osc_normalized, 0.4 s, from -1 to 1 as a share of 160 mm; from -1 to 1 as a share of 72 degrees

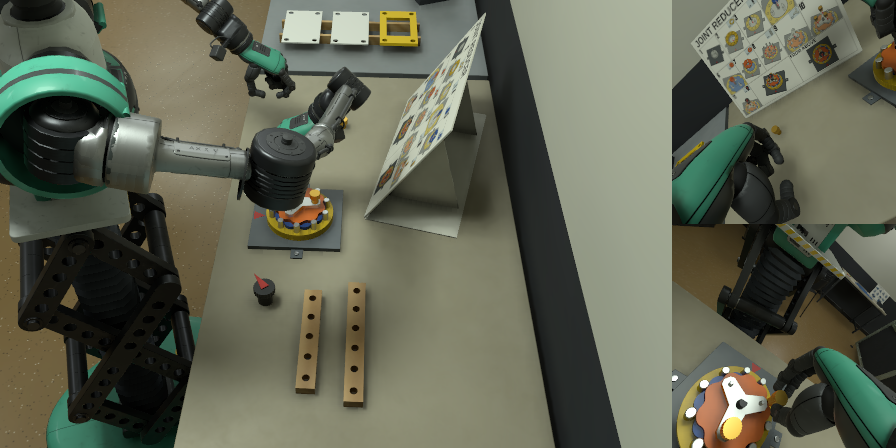R 377 7 99, -3 1 -100, -94 34 3, 13, tips 15 33 124, 24 62 125, 6 62 126, -10 42 56, -22 41 51. L 396 258 99, 1 0 -100, -94 34 -1, 11, tips 17 -28 106, 17 -66 108, 6 -44 74, -10 -40 66, -21 -39 59. Base. Camera 141 -1041 1051, 21 67 -72, 95 -30 0

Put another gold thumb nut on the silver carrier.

[0.001, -0.050, -0.094, 0.001, 0.003, 0.001, 1.00, 0.000, 0.000, 0.000, 0.000, 0.000, 0.000, 0.000, 0.000, 0.000, -0.002, 0.007, -0.006, 0.000, 0.000, 0.000, 0.000, 0.000, 0.000, 0.000, 0.000, 0.000, 0.77, 0.000, 0.000, 0.000, 0.000, 0.000, 0.000, 0.000, 0.000, 0.000, 0.000, 0.000, 0.000, 0.000, 0.000, 0.000, 0.000, 0.000, 0.000]
